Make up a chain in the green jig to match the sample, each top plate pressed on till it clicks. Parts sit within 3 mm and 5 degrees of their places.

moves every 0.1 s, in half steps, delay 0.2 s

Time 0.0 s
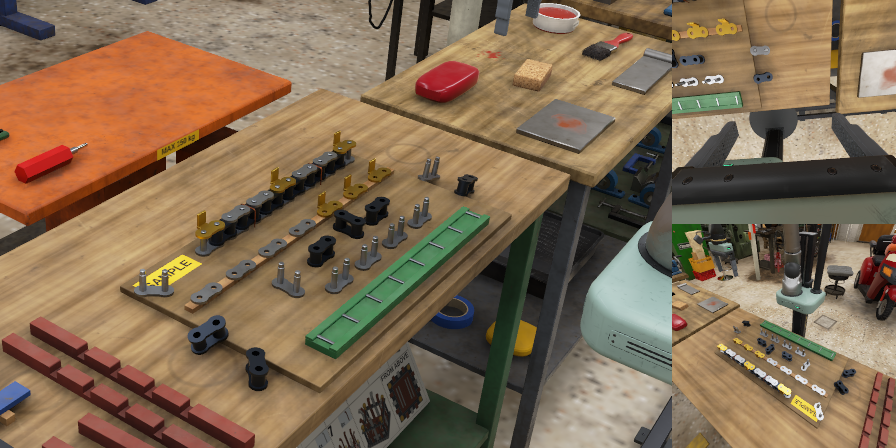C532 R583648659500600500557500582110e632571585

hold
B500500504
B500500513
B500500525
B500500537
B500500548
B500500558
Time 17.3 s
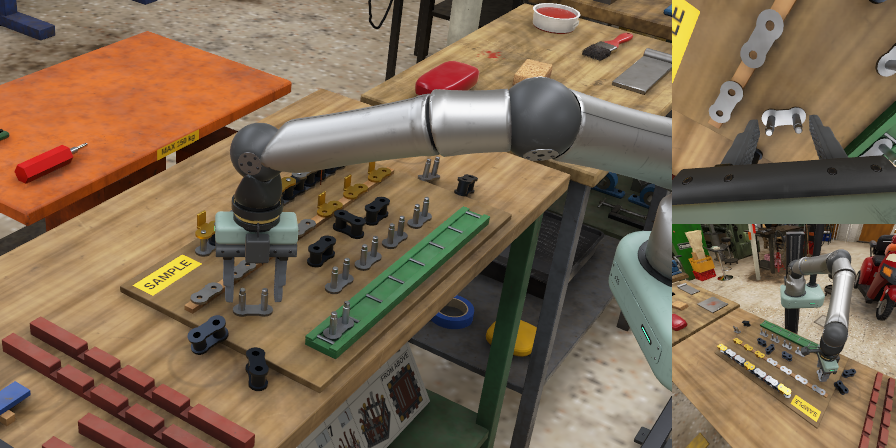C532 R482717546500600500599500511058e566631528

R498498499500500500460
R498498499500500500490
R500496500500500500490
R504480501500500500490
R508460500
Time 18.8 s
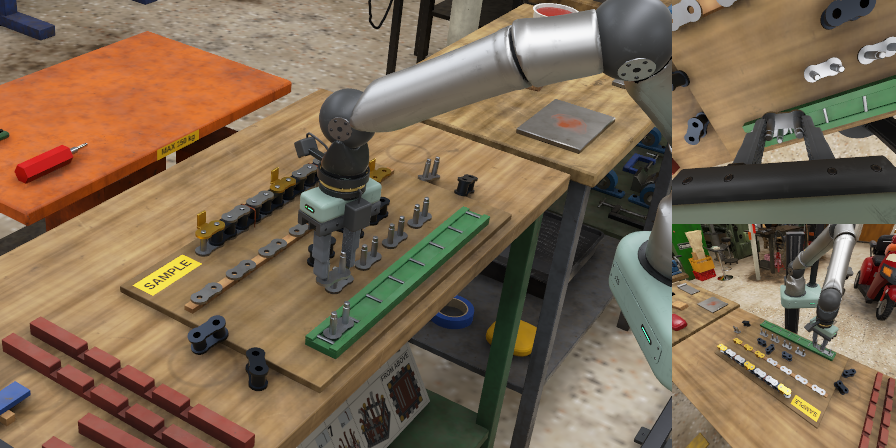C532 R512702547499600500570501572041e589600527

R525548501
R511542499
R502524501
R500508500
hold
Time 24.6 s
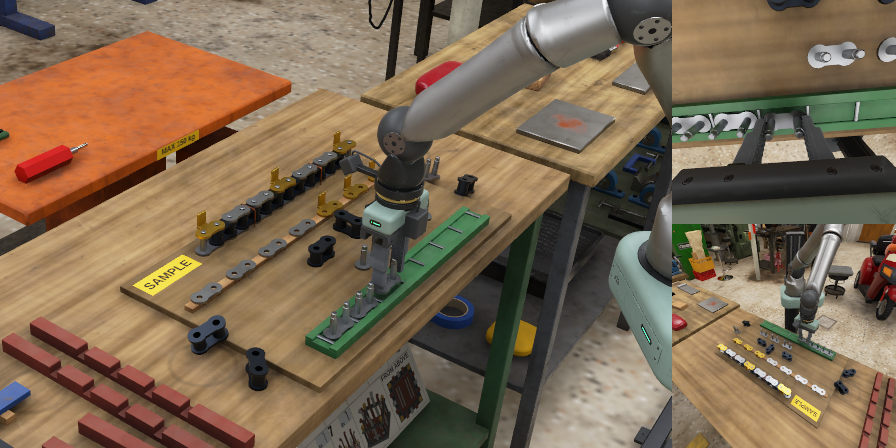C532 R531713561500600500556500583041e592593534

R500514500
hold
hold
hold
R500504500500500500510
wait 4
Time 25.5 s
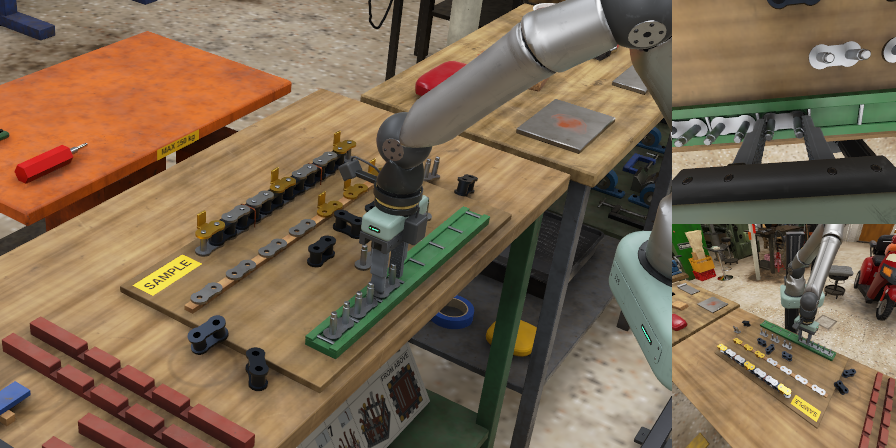C532 R530715561500600500556500583041e591595534

hold
hold
hold
R500488500
R500468500
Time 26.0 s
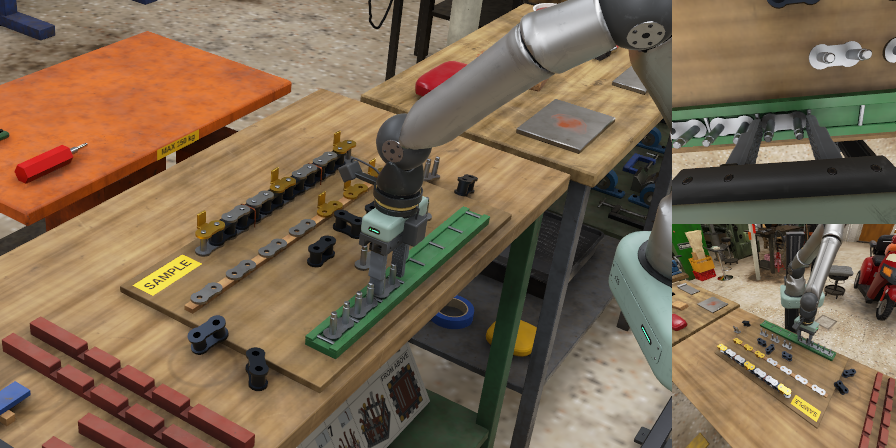C532 R530716561500600500556500583051e590595534

R500440500
R498414506
R492424529500500500507
R484468566
R477508589501500498500e457518527
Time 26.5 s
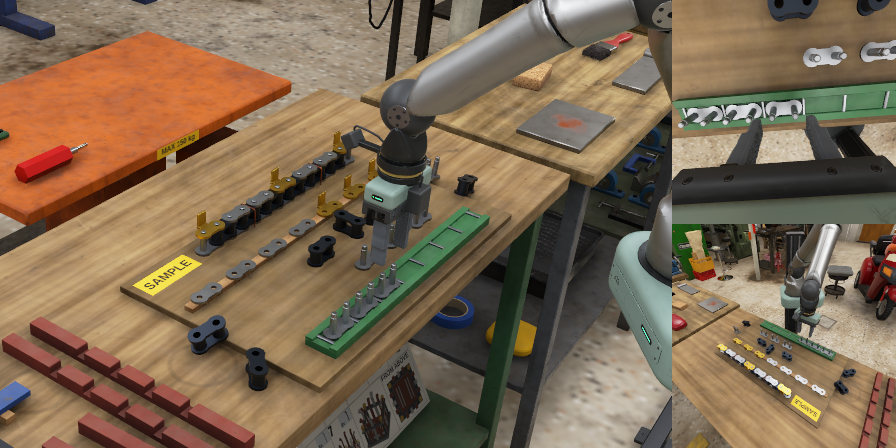C532 R530701562499600500556501583051e597589536

R477530591
R483540570
R491544541
R498534516
R499516504
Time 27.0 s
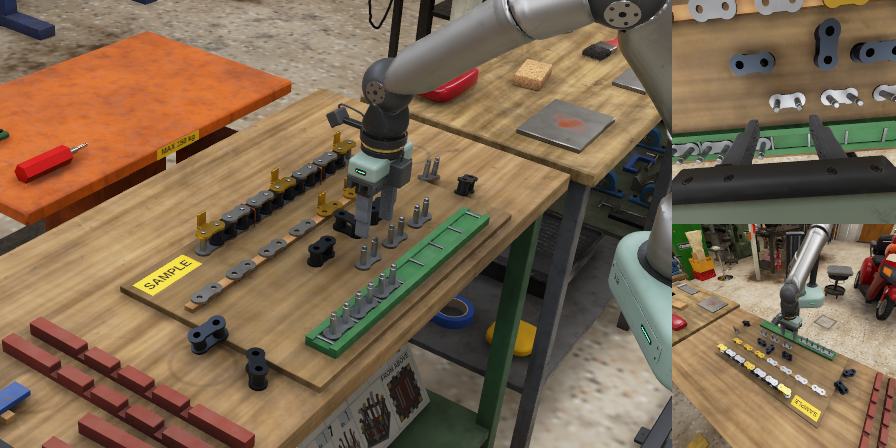C532 R525706583500600500556500583058e588593544

hold
hold
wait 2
R500518500
R500536500
R500544500
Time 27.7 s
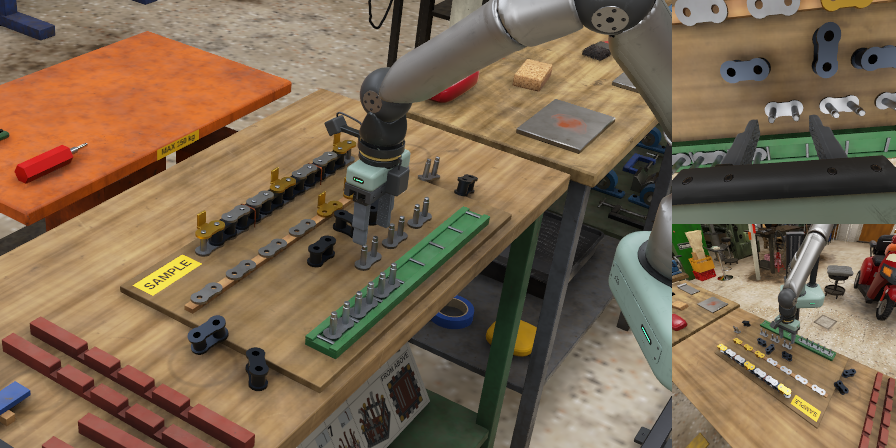C532 R525709584500600500556500583058e585595545

R500540500
R500524500
hold
hold
R500500500500500500460
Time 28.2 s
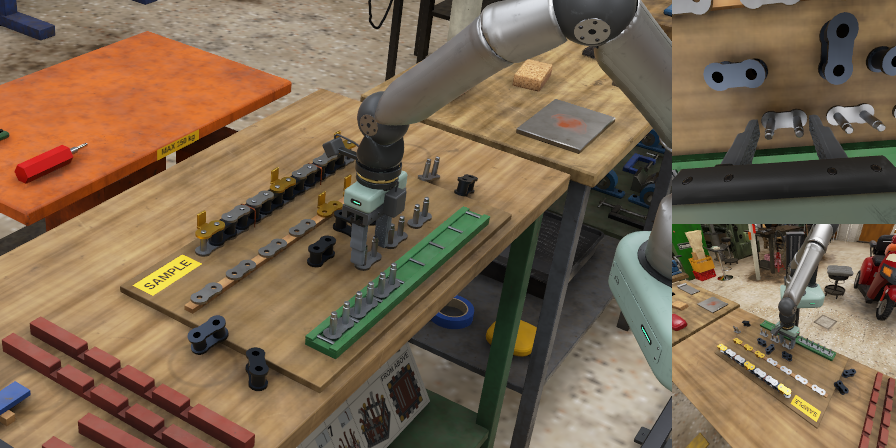C532 R525718584500600500556500583058e580599545

R500500500500500500460
R500500500500500500460
R500500500500500500490
R500496500500500500490
R500478500500500500490
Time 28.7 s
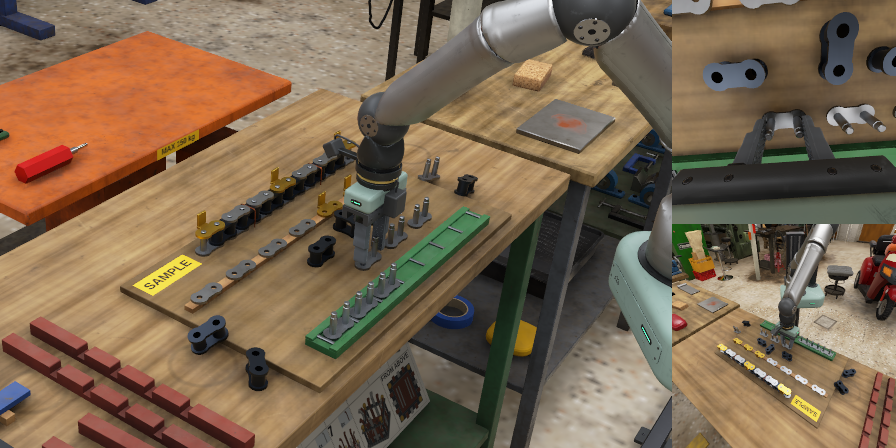C532 R525718584500600500556500583041e580599545

R503458497
R523442486e546464486
R545438471
R559470458
R563510460
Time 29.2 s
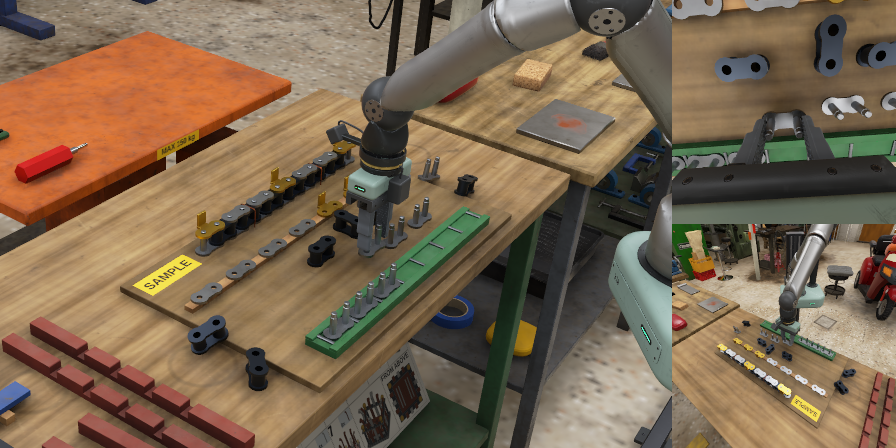C532 R527710582500600500556500583041e586594544

R543534473
R520538487
R505526495
hold
hold
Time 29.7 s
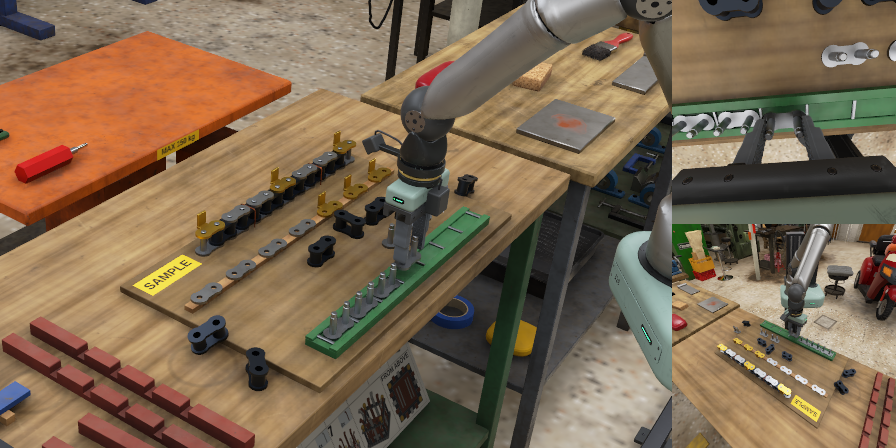C532 R539712574500600500556500583041e594589541

hold
R500504500
R500510500
R498514501
R499512502
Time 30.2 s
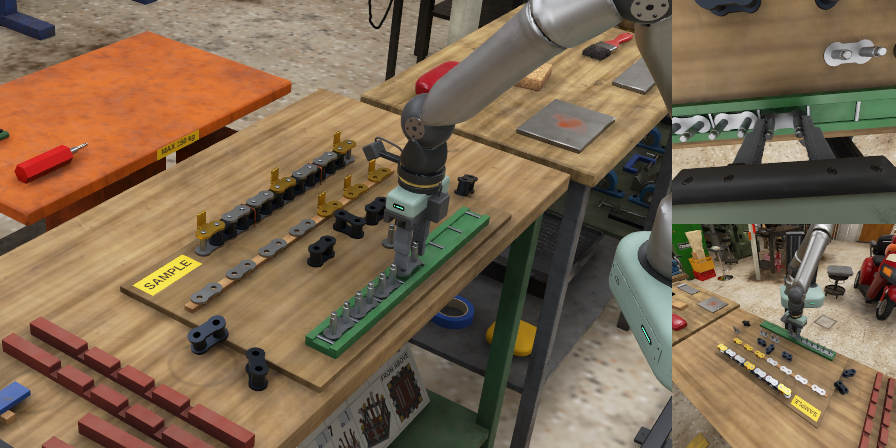C532 R539714574500600500556500583041e593589541

R500508500
hold
hold
R500504500500500500510
hold
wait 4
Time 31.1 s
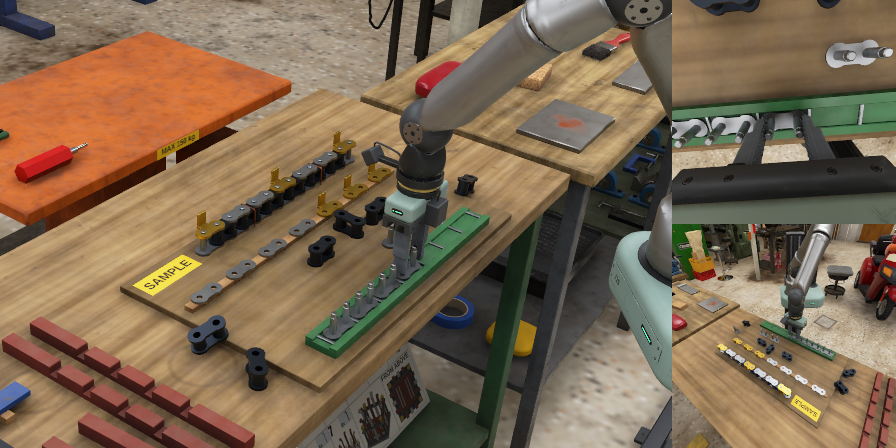C532 R539715574500600500556500583041e592591541

hold
hold
R500490500
R500470500
R499444502500500500507
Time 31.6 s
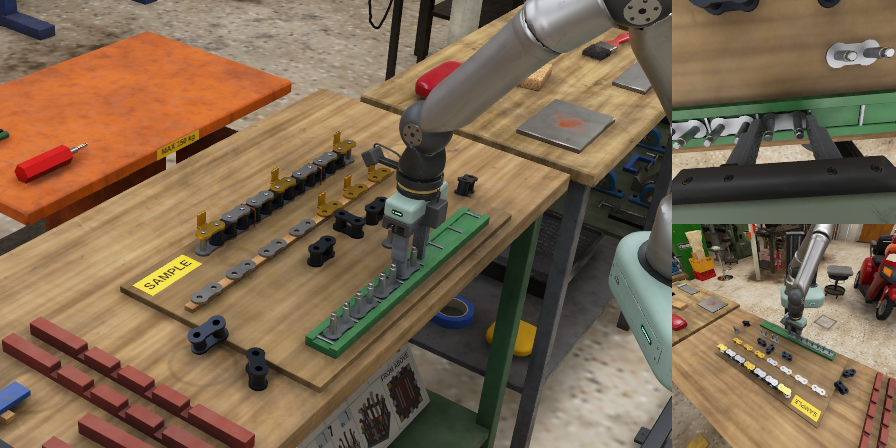C532 R539715574500600500556500583051e592590542

R500418508e547468503
R497432534
R490478572
R487516598500498500500
R488528601
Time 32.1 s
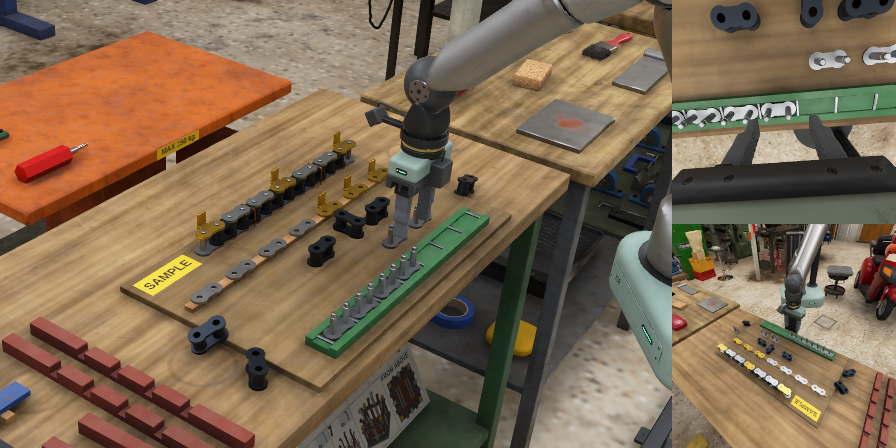C532 R539700579500600500556500583058e600585543

R489528582
R492532552
R497526524
hold
R499502502
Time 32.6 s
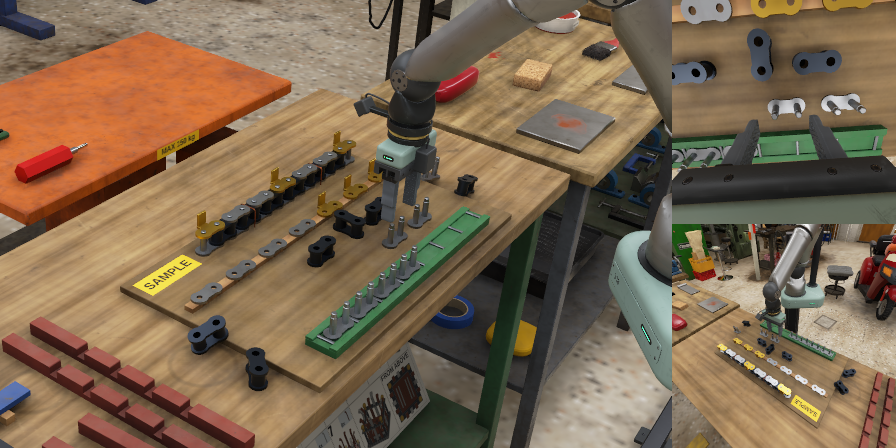C532 R536708600500600500555500584058e588590554

hold
R500500500
R500510500
R500528500e483516495
R500540500
R501542498
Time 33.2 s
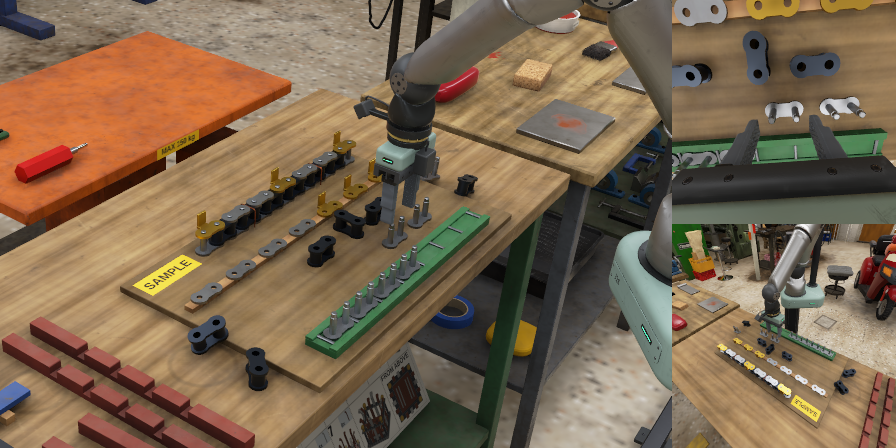C532 R536710601500600500555500583058e586591555

R502532501
R502516501
hold
hold
R498500499500500500460
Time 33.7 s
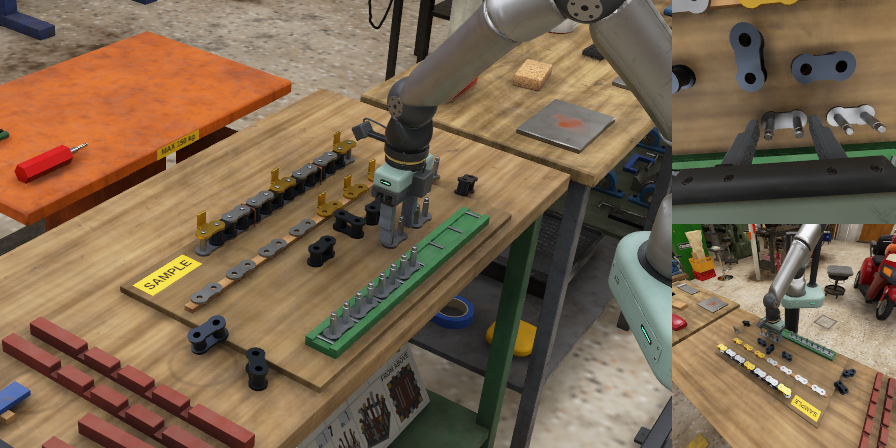C532 R536718601500600500555500583058e581595555

R500500500500500500460
R500500500500500500460
hold
R500488500
R500470500
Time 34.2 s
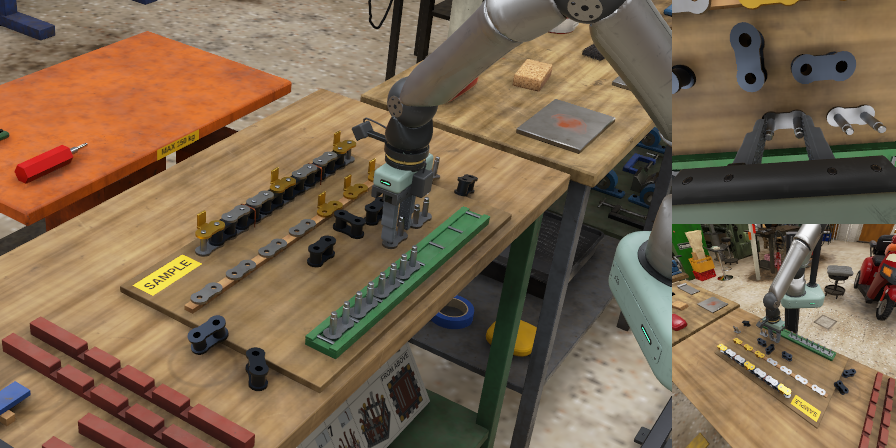C532 R536718601500600500555500583041e581595555

R512454487
R531442463
R546454448
R554488442
R542518454
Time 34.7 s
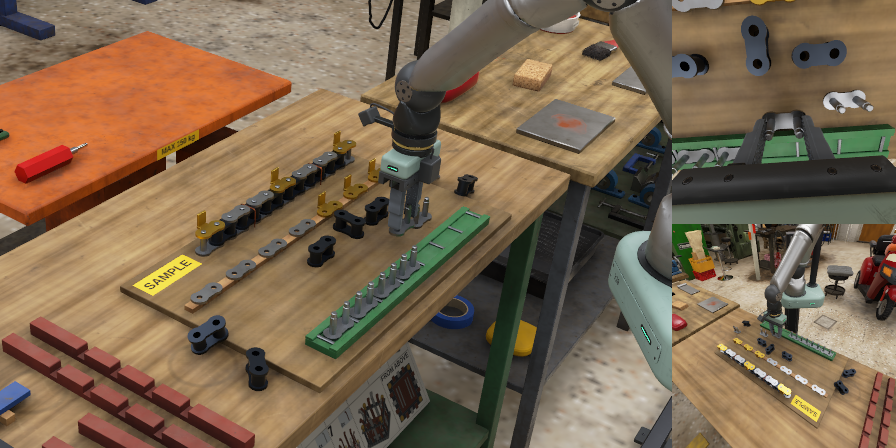C532 R539709597499600500555500583041e589589553

R524534473
R509530490
R501516498
R500502500
hold
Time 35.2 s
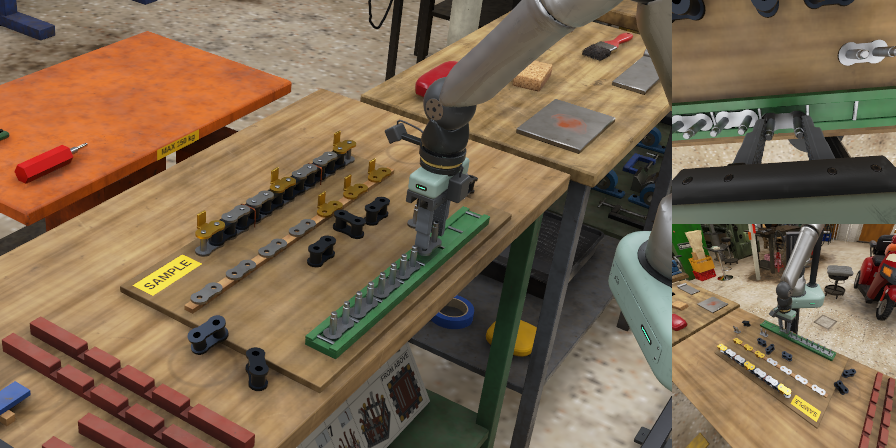C532 R548713587500600500555500583041e595586549

hold
R500504500
R498510499
R498514499
R500514500
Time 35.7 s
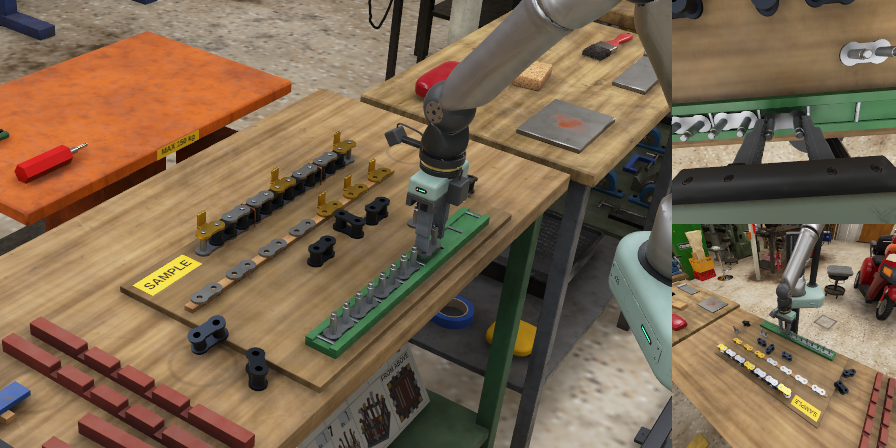C532 R548714587500600500555500583041e595586550

Re491508493
R500504500
hold
hold
R500504500500500500510
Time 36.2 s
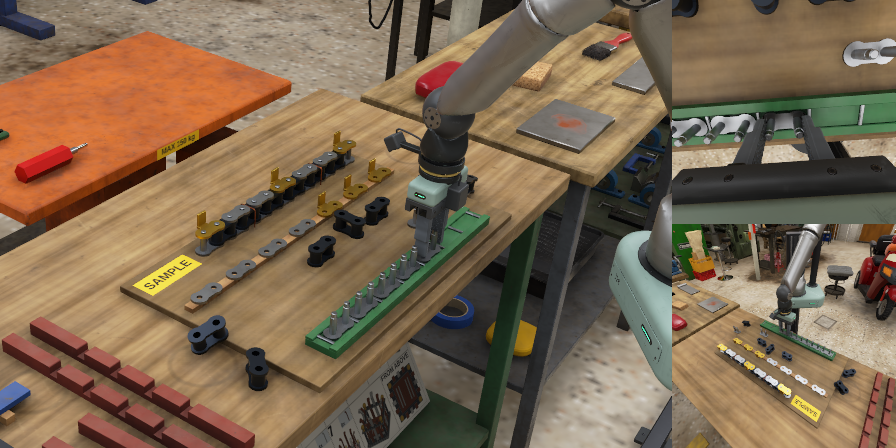C532 R548715587500600500555500583041e592588549

hold
hold
hold
R500488500
R500468500
R499440502
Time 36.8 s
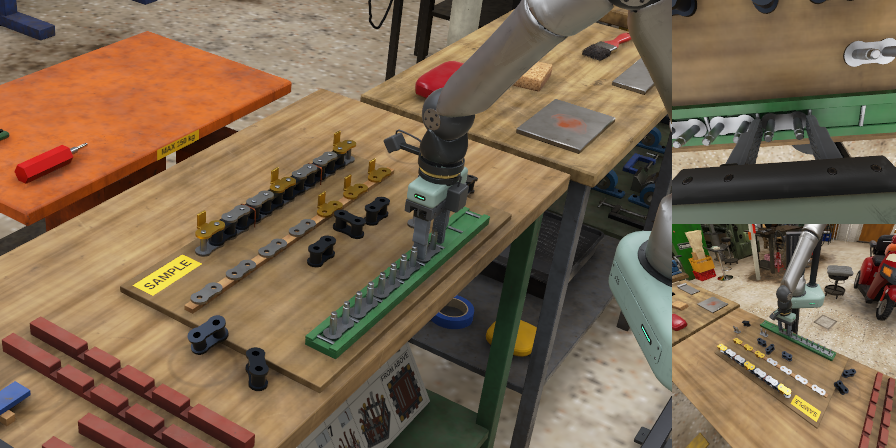C532 R548716587500600500555500583051e593587549

R498414506
R499412525501500498507
R500436560
R498472589
R497510601
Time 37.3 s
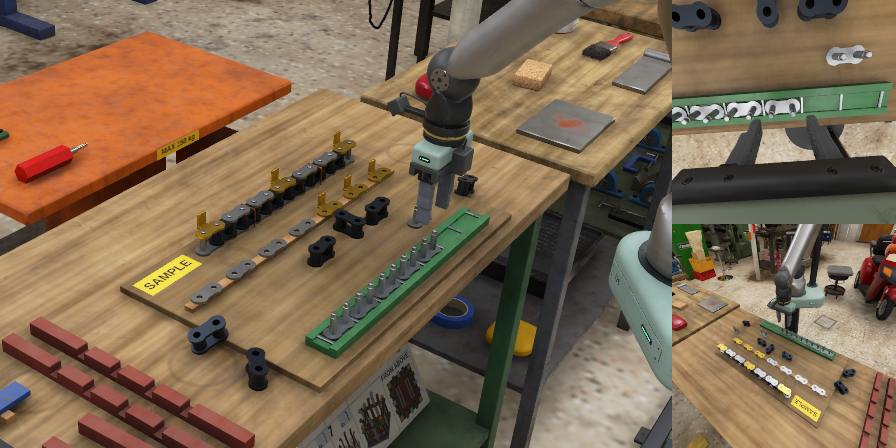C532 R548699589500600500555500584058e604581550

R498536595e438530535
R498548581e438534535
R499548556e450530532
R500546531e462524523
R499536512e476516512
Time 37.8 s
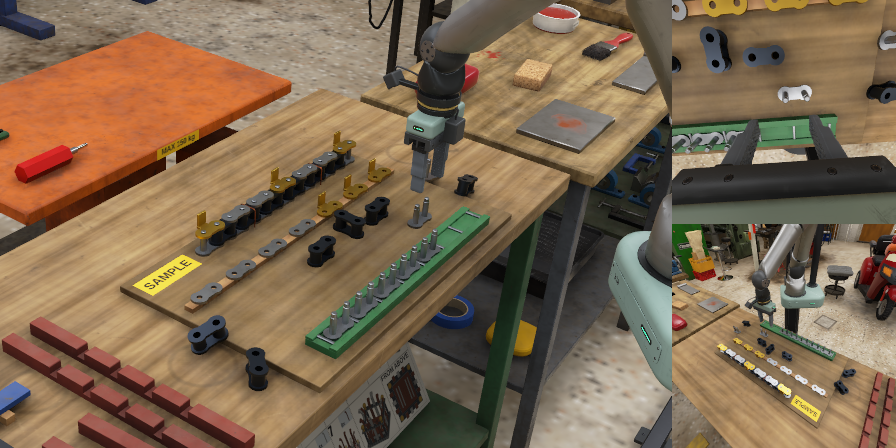C532 R548702613501600500555500583058e593585560

Re491508504
R500502500
hold
hold
R500518500
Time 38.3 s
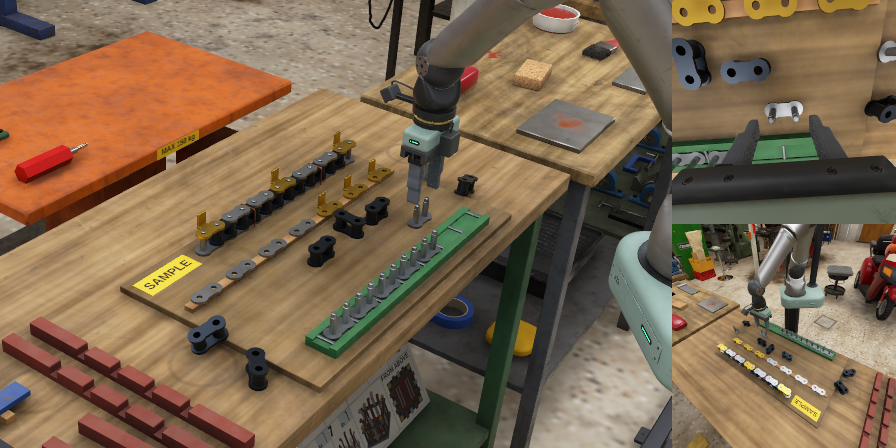C532 R547709618500600500555500583058e587589564

R501536498499502502500
R500544500
R502540501500500500500
R500524500
R501508498
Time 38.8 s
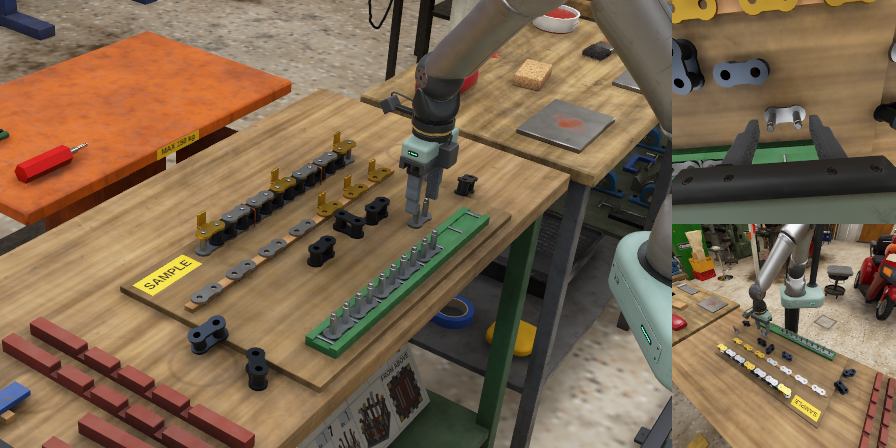C532 R547715618500600500556500583058e584592565

hold
R500500500500500500460
R499500502500500500460
R500500500500500500460
R500500500500500500490
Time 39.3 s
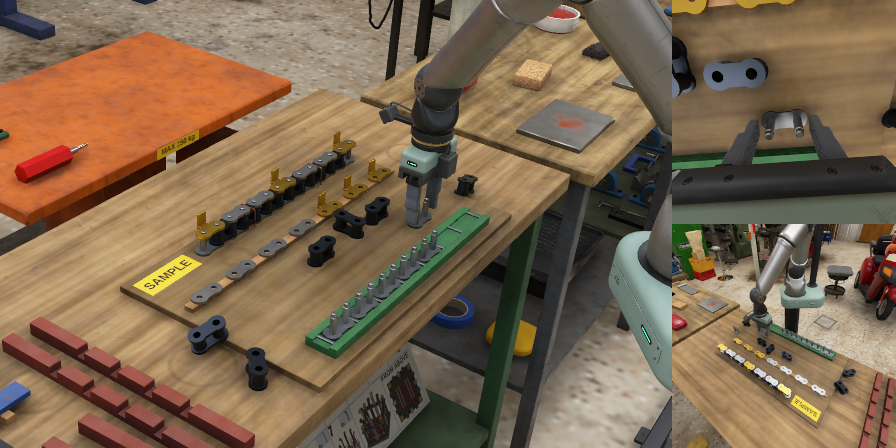C532 R548718617500600500556500583042e582593566

R500496500500500500490
R501480498500500500490
R504460493
R517446467
R530446444
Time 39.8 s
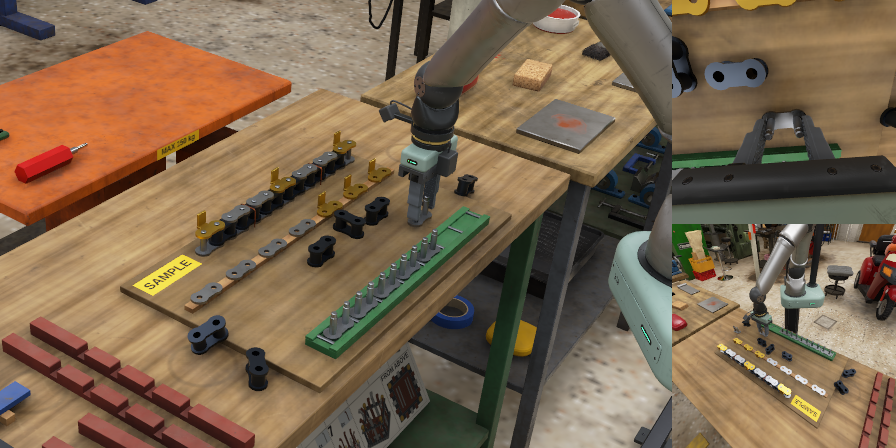C532 R548715617500600500556500583041e585591565

R538470430e557464458
R538504430
R526528451
R512536479
R503524497
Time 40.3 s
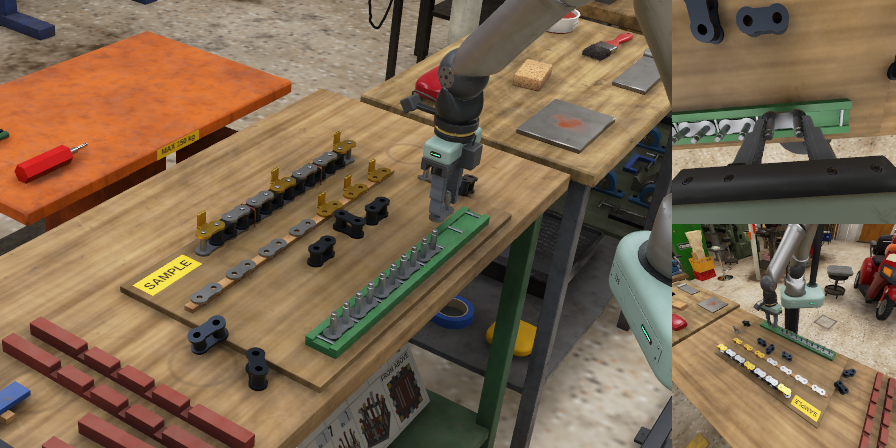C532 R556709601500600500555500583041e597583556

hold
R500500500
hold
hold
hold
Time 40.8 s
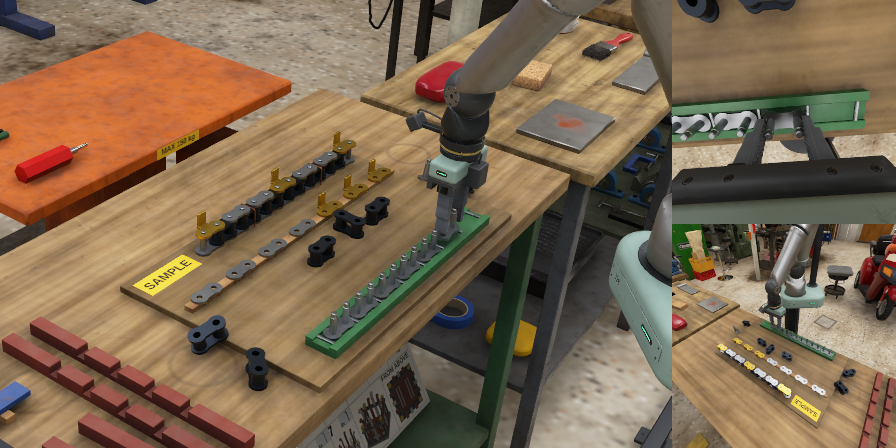C532 R557713600500600500556500583041e595584557

R500504500
R501508498
R501512498
R500514500
R500510500
hold
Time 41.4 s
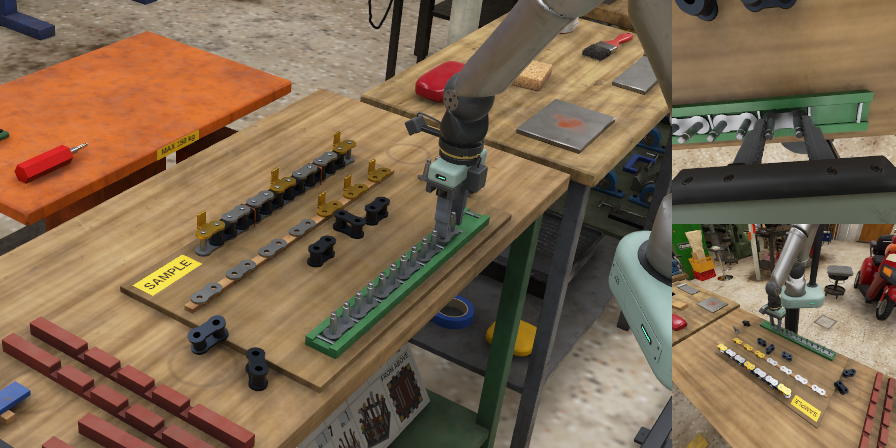C532 R557715600500600500555500583041e593586557

hold
R500504500500500500510
hold
hold
hold
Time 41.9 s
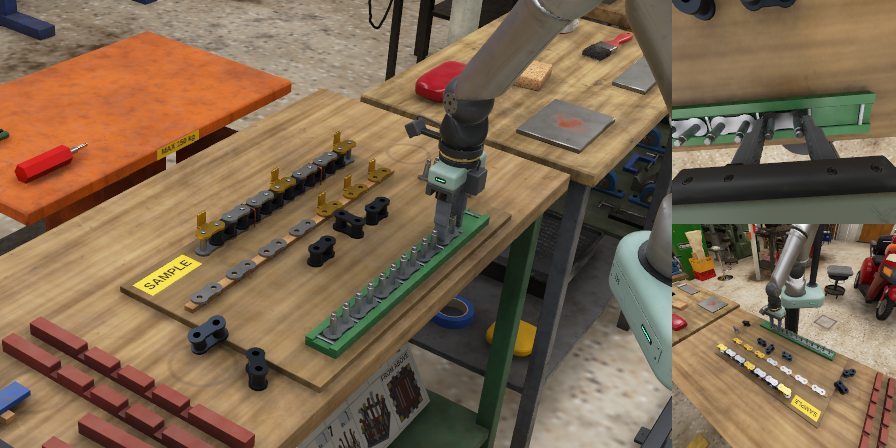C532 R557716600500600500556500583051e593586557

R500488500
R500468500
R499440502
R500414506
R500420529498502501507
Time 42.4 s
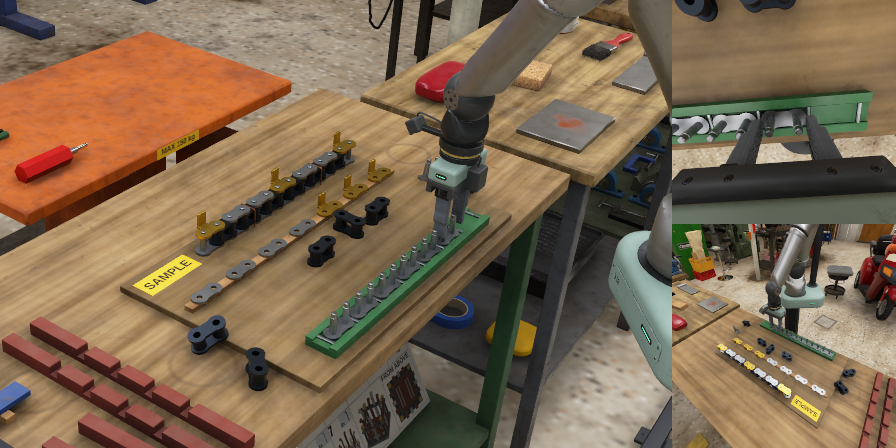C532 R557711600500600500556500583051e598582556

R500454566495502503500e508492529
R498488595491504504500e469512545
R498510603490504506500e448524560
R500520606490502506500e445530570
R497524607492504506500e446534574
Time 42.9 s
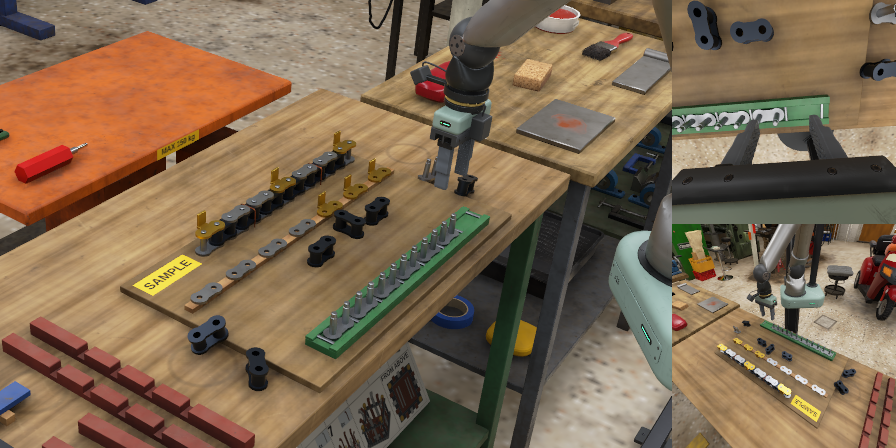C532 R557698613498600496557505582058e602580562

R498524605492504508500e451538578
R500522606492504508500
R500522606492504506500
R499520601492502506500
R500524583493502504500
